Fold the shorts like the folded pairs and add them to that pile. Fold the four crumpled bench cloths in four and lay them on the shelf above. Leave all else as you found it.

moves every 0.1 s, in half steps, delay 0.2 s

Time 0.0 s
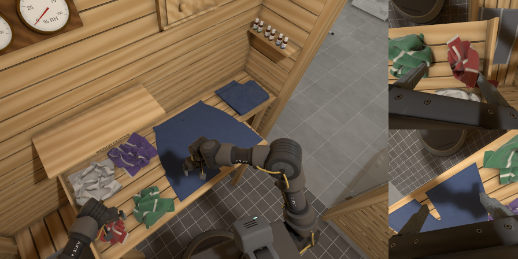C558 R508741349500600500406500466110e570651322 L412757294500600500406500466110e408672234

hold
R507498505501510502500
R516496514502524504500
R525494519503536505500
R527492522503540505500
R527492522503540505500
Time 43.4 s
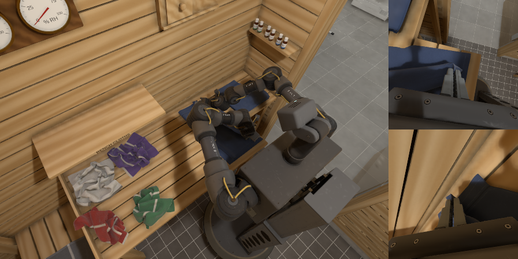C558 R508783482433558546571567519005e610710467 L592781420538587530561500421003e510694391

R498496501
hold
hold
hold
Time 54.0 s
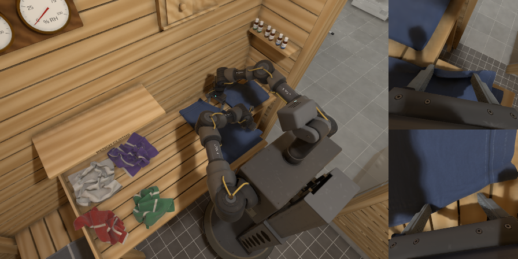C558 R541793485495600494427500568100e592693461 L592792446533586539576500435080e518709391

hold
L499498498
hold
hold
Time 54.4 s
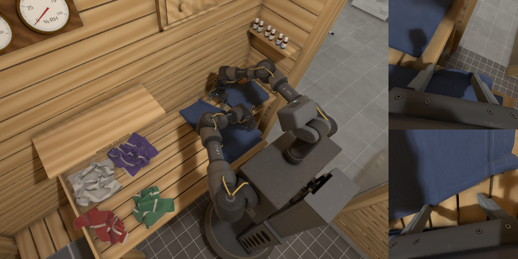C558 R543793487494600493427500568100e595693462 L594792448534585540575500434080e519711391

R500496500500500500494 L500496500
R502476499 L498480501
R504452500500500500490 L496460502499500498497
R509432500497502504500 L493442499500502500500
R514426497495504507493 L488436490500506500492
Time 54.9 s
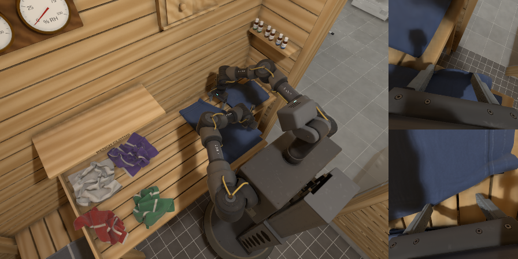C558 R543791487494600493427500568094e595692462 L594790448534585540575500434080e519710391

R522426491491506509500 L475432477498510501500
R529430486488508513495 L460436464498510501497
R530438480487508513500 L446444451498510501500
R531450478487508511496 L438454444498510501497
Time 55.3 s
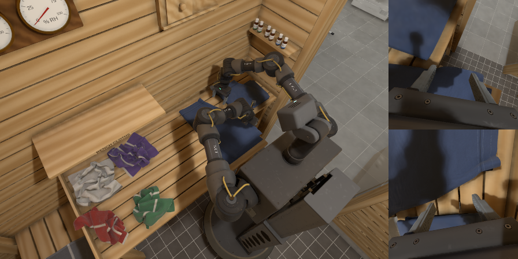C558 R546778486490599491429499570079e603682465 L591778446536585538573500432072e514701392

R530462476489506510500 L435464441498510501500
R531470473491506509496 L434472439498508501500
R531476473491506509500 L433480437498506501500
R531480473492504506497 L432484436498506501496
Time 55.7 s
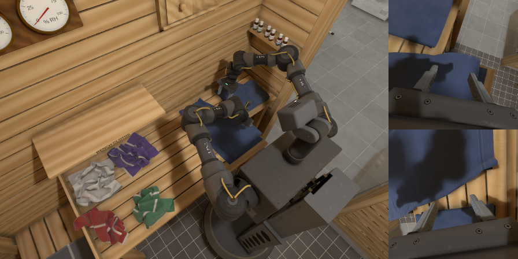C558 R552767482481597484432499574070e618677469 L580768436537586536569500427066e499693387

R531484473492504506500 L431488434498506501500
R531488473492504506497 L431490434498506501500
R531492473493504508500 L430494432498506501500
R528494475495504507500 L437496437498506501500
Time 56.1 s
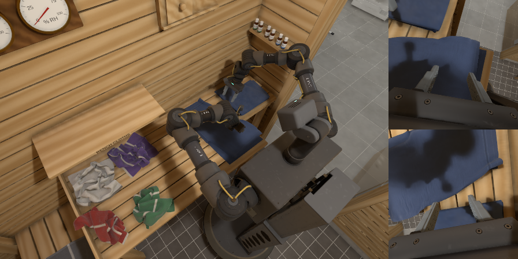C558 R558763477476595480435500576063e631676470 L566765424538586534566500425062e483690380

R519498484 L459500458e458490465
R507498492 L483500484498502501497e487492488
R502500499 Le500496500
hold
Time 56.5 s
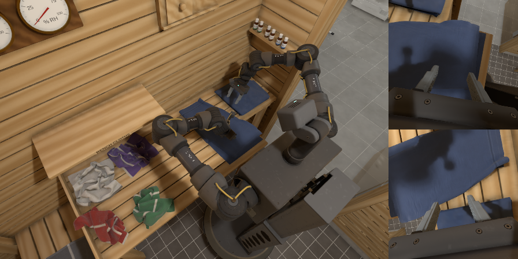C558 R563762472471593477437499578060e641677470 L554764412539586532563500422062e471689370

L502500499
hold
hold
L500500500
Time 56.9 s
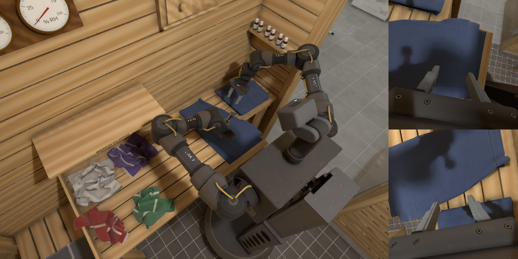C558 R563762472471593477437500578060e641677470 L554764412539587531563500422059e471688370

hold
hold
L525520501496500504500
L552542501493500508500
L564560502490500512500
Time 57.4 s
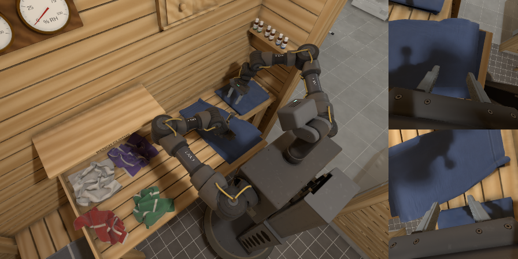C558 R563762472471593477437500578060e641677470 L554764412539587531563500422059e471688370

L558566500489500514500
L545572495489500514500
L530574492491500513500
L516560492494500510500
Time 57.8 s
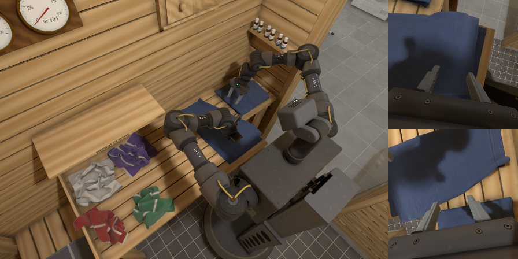C558 R564762472471593477437500578060e641677470 L565774412533591526563499422059e485693381

L506542495
L502532495
L501530497
L500528496
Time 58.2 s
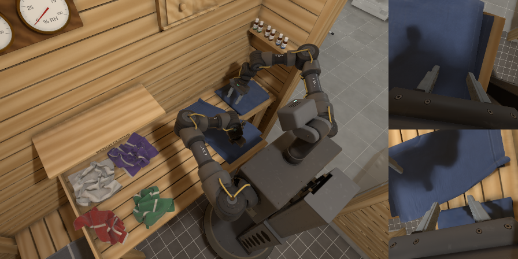C558 R563762472471593477437500578060e641677470 L569786411526594521562500422059e494700385

L502524495
L499514489
L496506482e492500497
L491500478
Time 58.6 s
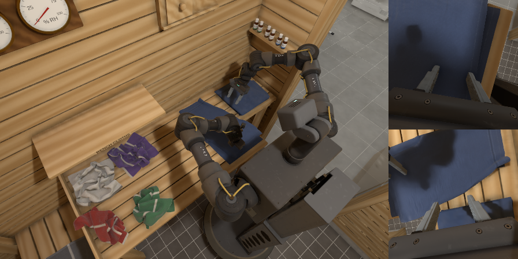C558 R563762472471593477437500578060e641677470 L569792410526594521563500422059e494704385

L491500478
L489500479
L489500479
L489500479
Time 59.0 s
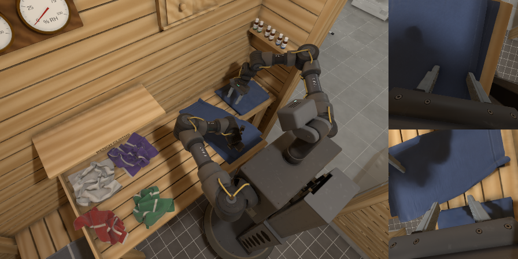C558 R563762472471593477437500578060e641677470 L568792406526594521563500422059e493704384

L492500479
L494500487
L497500495
hold
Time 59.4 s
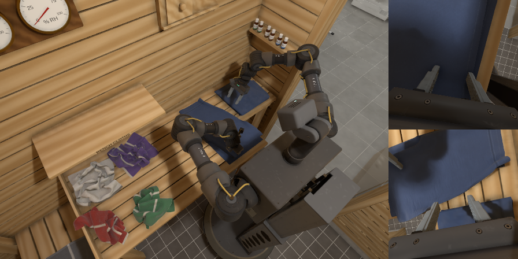C558 R563762472471593477437500578060e641677470 L566792402526594521563500422059e490705383

hold
R503506492503500496500 L495478503501500497500
R505512484505502493500 L487456506503500496503
R506516477508502489500 L480442510503502496500
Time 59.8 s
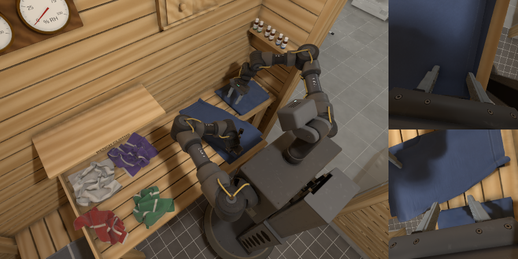C558 R563762472471593477437500578060e641677470 L565792402526594521563500422059e490705383

R506518472510502488503 L471448514503502496500
R506524468510502488500 L454466523503502496500
R505530466511502486500 L432486534503502496500
R501530466511502486500 L419496539503502496500
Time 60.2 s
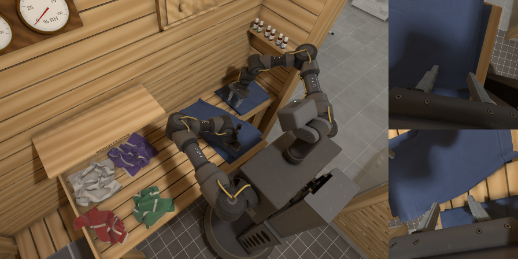C558 R565765467477596483438500579063e638677470 L561782404529593523562500421062e485698380

R498528470510502488500e476502501 L412500539503502496500e440494452
R499526471508500489500e463502498 L412502539
R502528472508500489500 L418500541503500496500
R500534473509502487500 L419502543
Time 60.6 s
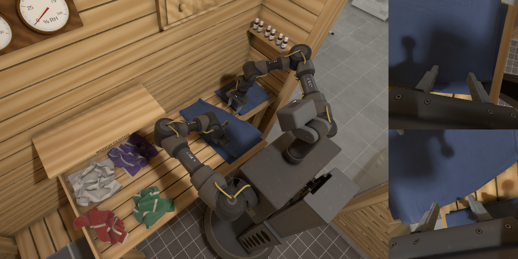C558 R565771461485598489439500580063e632677470 L545781412531592524561500421062e472696372

R498544474509502487500 L420506542503500496500
R496544479508500489500 L443508533
R500542487 L467510523502502499500
R503536492 L488516513
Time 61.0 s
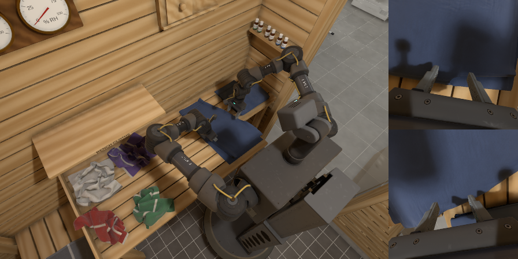C558 R565778456494600495440500580063e623679470 L529782420534591525561500420062e464696365

R502532495502500499500 L497518508
R500528496 L498524505
R497528495 L496526504
R498528496 L495528503
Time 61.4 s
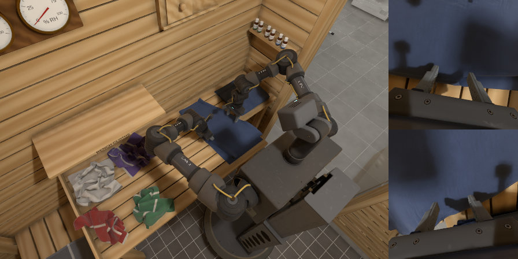C558 R565786454496600497440500580063e619684470 L527785423534591525560500420062e464698364

R501530497 L499528503
R502530499 L501528502
R501528497 L500526500
hold
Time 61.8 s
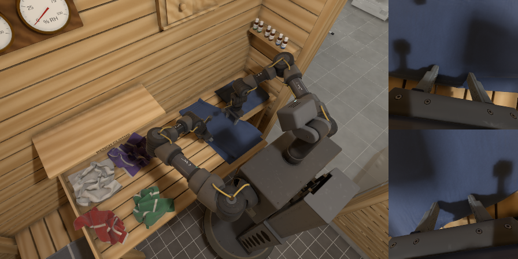C558 R565791454496600497440500580063e617689470 L526791424534591525560500420062e464702364

R499506498
hold
L500506500
hold
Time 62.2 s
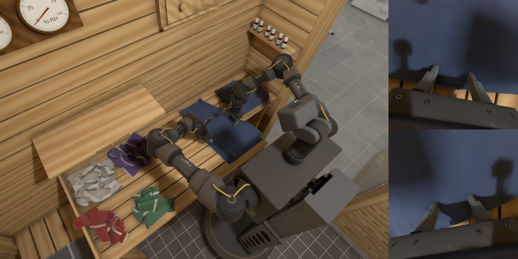C558 R565794453496600497440500580063e616691470 L526793424534591526560500420062e465704364

R500504500498500501494 L499506498498498501495
hold
L500504500
hold
hold
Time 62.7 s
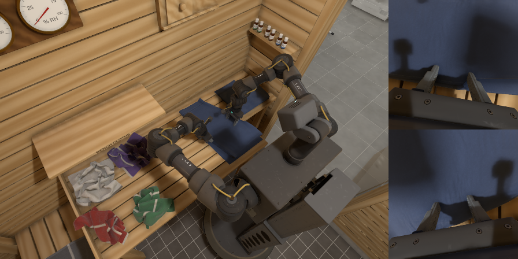C558 R565794453496600497440500580057e617691470 L526793424533591526560501420057e465704364

hold
R500504500500500500493 L499504498499500498493
hold
hold
hold
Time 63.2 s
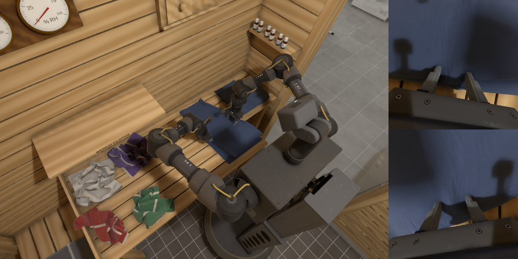C558 R565794453496600497440500580051e617691470 L526793424533591526560500420051e465704364

R500504500500500500494 L499504498498500501495
hold
hold
hold
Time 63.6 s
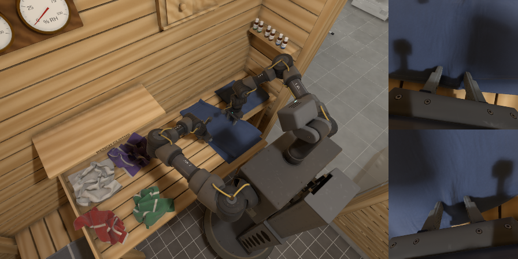C558 R565794453496600497440500580045e617691470 L526793424534590526560500420046e465704364

R501504502500500500494 L499504498500500500493
hold
hold
hold
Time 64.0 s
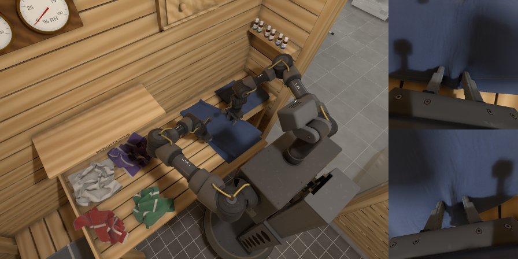C558 R565794453496600497440500580040e617691470 L526793424534590526560501420040e465704364

R501504502500500500494 L500504500497500499494
hold
hold
hold
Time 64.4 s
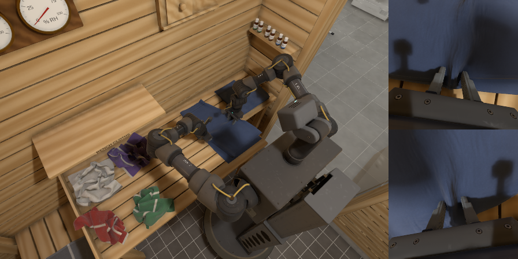C558 R565794453496600497440500580034e617691470 L526793424534590526560500420034e465704364

R500504500500500500493 L499504498498500501494
hold
hold
hold
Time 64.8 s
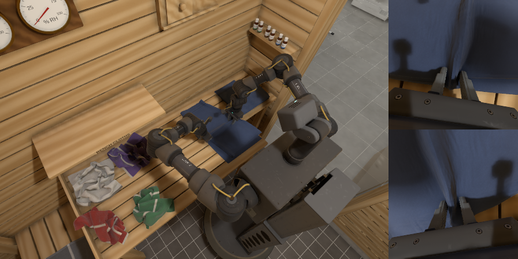C558 R565794453496600497440500580028e617691470 L526793424534591526560500420028e465704364

R501504502500500500494 L500504500500500500493
hold
hold
hold
R501504502499500498493 L499504498498500501494
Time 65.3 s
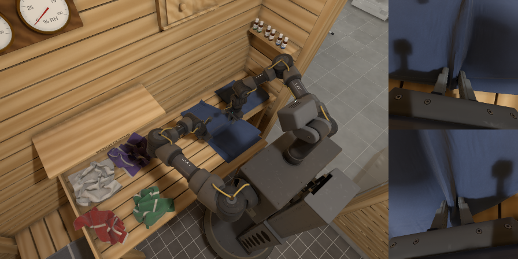C558 R565794453495600497440500580023e617691470 L526793424534591526560501420022e465704364

hold
L499506498
hold
R501504502500500500493 L499504498499500498493
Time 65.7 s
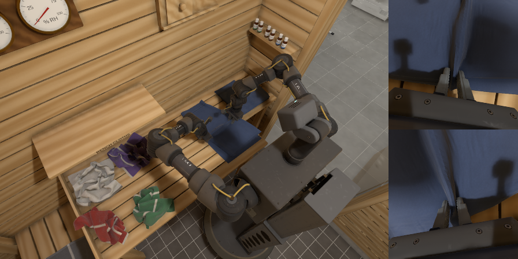C558 R565794453496600497440500580017e617691470 L526793424533591526560501420017e465704364

hold
hold
R499504503500500500494 L498506501498500501500
R499504503500500500495 L500506500498500501496
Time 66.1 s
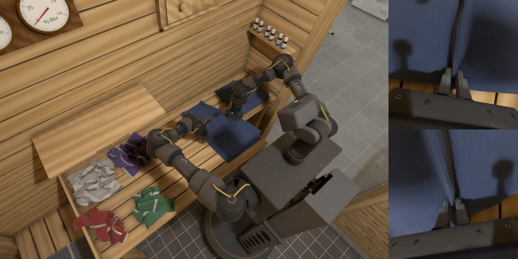C558 R565794453496600497440500580012e617691470 L526793424534590526560500420011e465704364

hold
hold
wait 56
R499492503 L497492499
R499478503503500501500 L497480499501500502500
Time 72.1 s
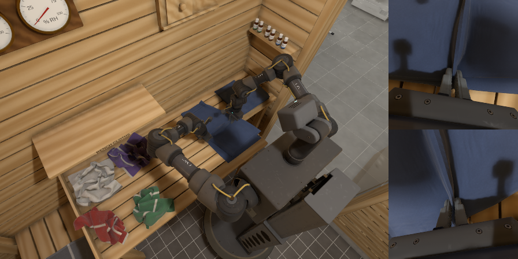C558 R565794453496600497440500580009e617691470 L526793424534591526560500420008e465704364

R501466502 L498468501
R502462499e506470499 L502464499
R501462497501500502500e509468500 L501464497501500502500
R500464500501500502500e505470497 L499466498
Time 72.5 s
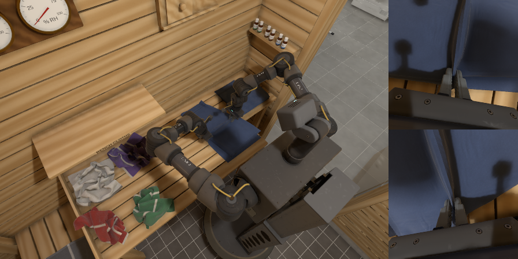C558 R565789453496600498440499580009e617688470 L526789424533591526560501420008e464702364

R500466500503502501500 L500466500503500501500
R500466500503502501500 L500466500
R500462500 L500464500501500502500
R500464500501500502500 L499466498501500502500
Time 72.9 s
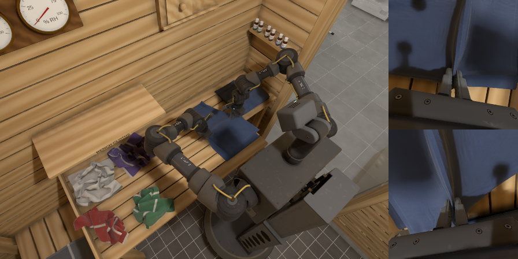C558 R565782453494600499440498580009e619683469 L526782424532591527560503420008e463697364

R500464500 L502466499
R500466500503500501500 L500466500503500501500
R500464500 L500466500
R502466499503500501500 L499468498501500502500e499470498
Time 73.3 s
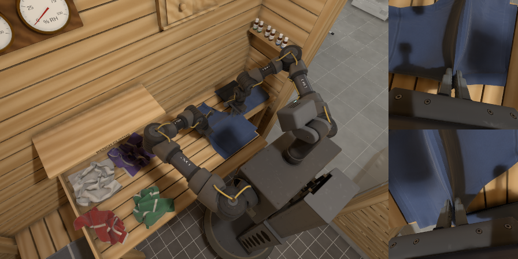C558 R565775453493600500440496580009e621678469 L526775424532591528560504420008e463692363

R500478500 L499478498e503476501
R500490500
L500500500
hold
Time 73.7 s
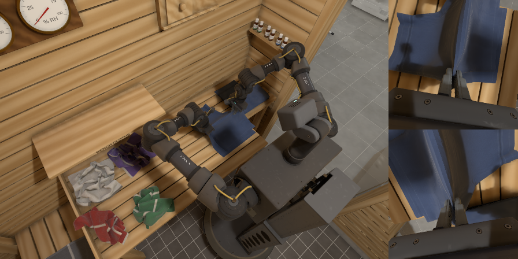C558 R565770453493600501440495580009e622673468 L526770424531591529560505420008e463687363

hold
hold
hold
hold
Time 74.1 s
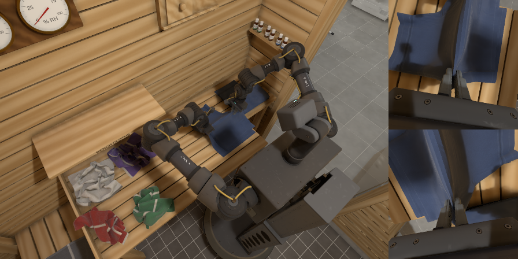C558 R564770453493600501440495580009e622673468 L526770424531591529560505420008e463687363

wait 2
R500478500504500503500 L500478500504500504500
R500458500508500507500 L500458500510500506500
R500444500511500508500 L500444500511500508500
R502444499511500508500 L500444500511500508500
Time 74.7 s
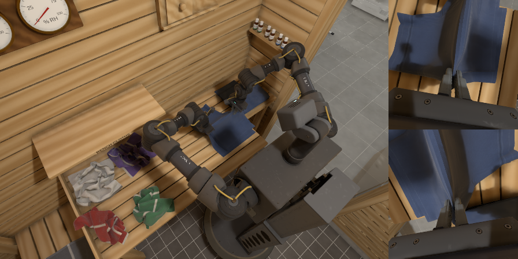C558 R564769453492600502440494580009e622673468 L526769424530591529560506420008e463686363

R498444501511500508500 L498444501511500508500
R499446503511500508500 L496444502511500508500
R499444503511500508500 L497444504511500508500
R498444501511500508500e515458486 L498446501509500509500
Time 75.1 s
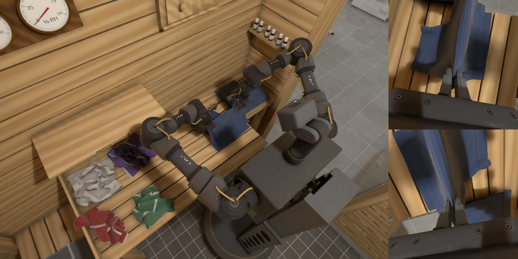C558 R564758453487599509441485579009e626666467 L526758424525590536559515421008e463678361

R499444503511500508500e517456485 L498444501511500508500
R497444504513500509500 L499442503513500509500
R496444506517500512500 L496444504515500512500
R495444507518500513500 L495446507516500514500
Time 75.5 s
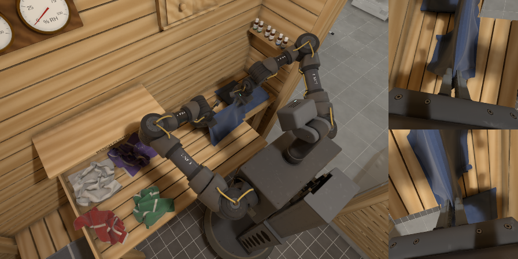C558 R564747454481597516442476578009e629658464 L525747425521588543558524422008e464670359

R492444511518500513500 L492444511519500515500e513452491
R490442512518500513500 L491444513519500515500e513454489
R489444514519500515500 L489444514519500515500e513456489
R488446515519500515500 L488444515518500513500e512462487
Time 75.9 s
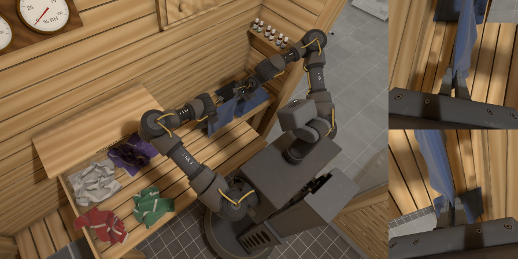C558 R563736456473592527445462574009e633651462 L524736426513584553556538426008e466661358

R486446516519500515500 L486444516518500513500e509464487
R488448515517500512500e508466480 L488450515518500513500e510470488
R492464511513500507500e505470484 L491466509512500510500
R496484504506500504500e502484490
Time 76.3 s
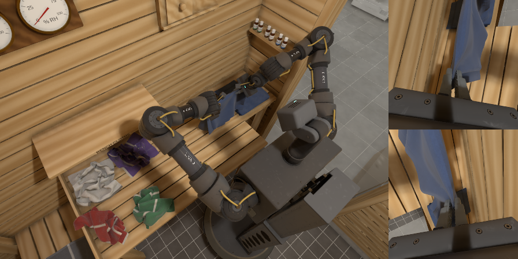C558 R561726459464585538449448568008e635646459 L522725429506578563551552432008e468654355

hold
hold
hold
hold
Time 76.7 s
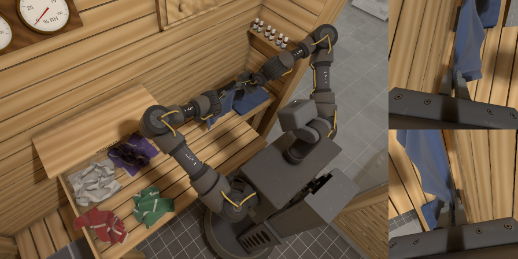C558 R559721460461582543451443565008e636642457 L521721430502575567549557434008e469651354

hold
hold
hold
hold
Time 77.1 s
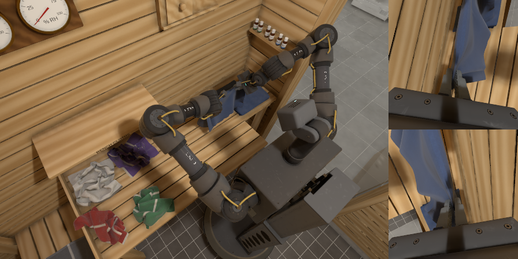C558 R559721460461582543451443565008e636642457 L521721431502575567549557434008e469651354

hold
hold
hold
hold
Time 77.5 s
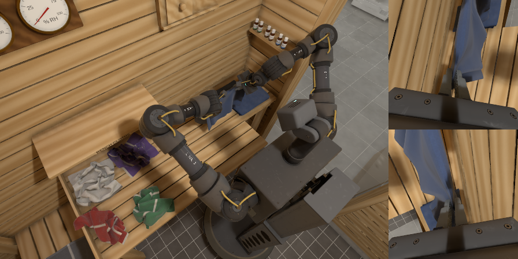C558 R559721460461582543451443565008e636642457 L521721431502575567549557434008e469651355

hold
hold
hold
L500498500
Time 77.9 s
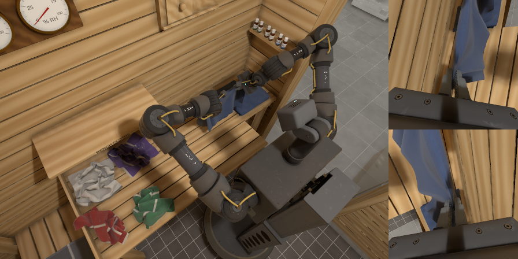C558 R559721460461582543451443565008e636642457 L521721431502575567549557434008e469651355

hold
hold
hold
hold
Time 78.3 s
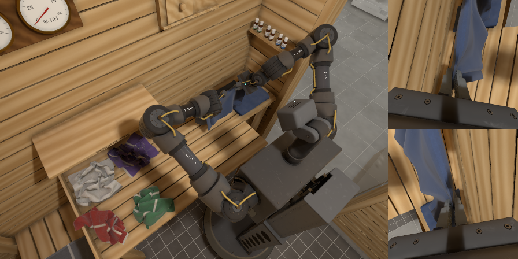C558 R559721460461582543451443565008e636642457 L521721431502575567549557434008e469651355

hold
hold
hold
hold
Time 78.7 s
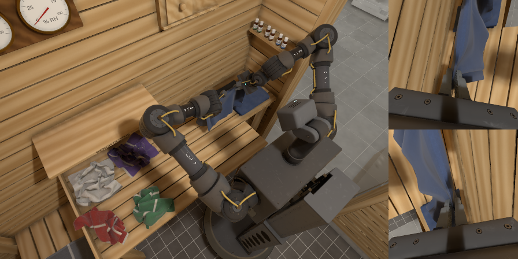C558 R559721460461582543451443565008e636642457 L521721431502575567549557434008e469651355

hold
hold
hold
hold
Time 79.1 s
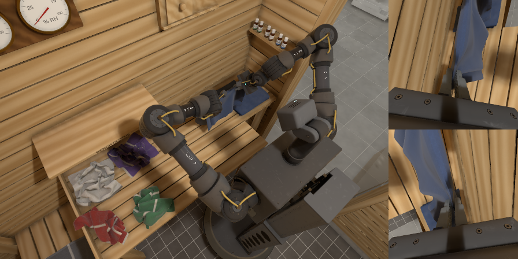C558 R559721460461582543451443565008e636642457 L521721431502575567549557434008e469651355

hold
hold
hold
hold
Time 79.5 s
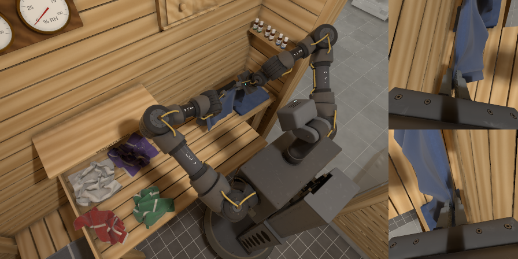C558 R559721460461582543451443565008e636642457 L521721431502575567549557434008e469651355

hold
hold
hold
hold
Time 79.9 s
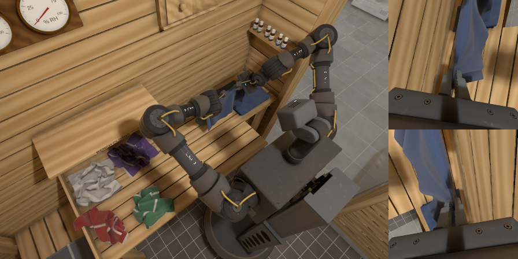C558 R559721460461582543451443565008e636642457 L521721431502575567549557434008e469651355

hold
hold
hold
hold
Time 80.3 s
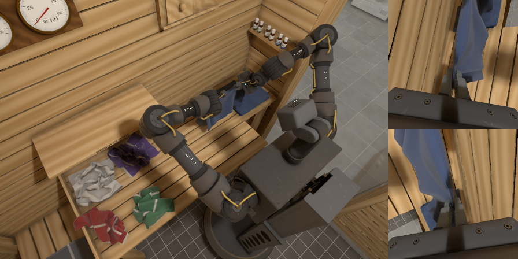C558 R559721460461582543451443565008e636642457 L521721431502575567549557434008e469651355

hold
hold
hold
hold
